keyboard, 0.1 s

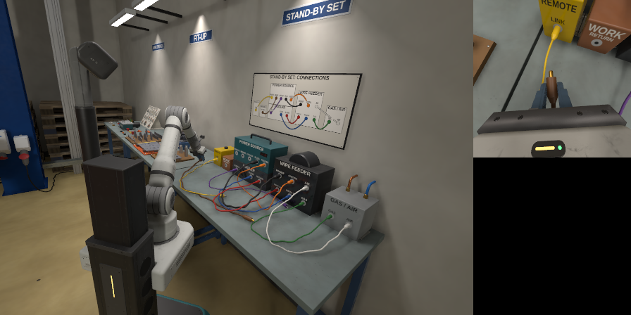R -217 520 1491, 24 84 49, 91 -1 -42, 20. Base. Camera 616, 2 31 95, 100 -7 0

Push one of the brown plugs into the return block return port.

> d19 f7 k1 e4 x20
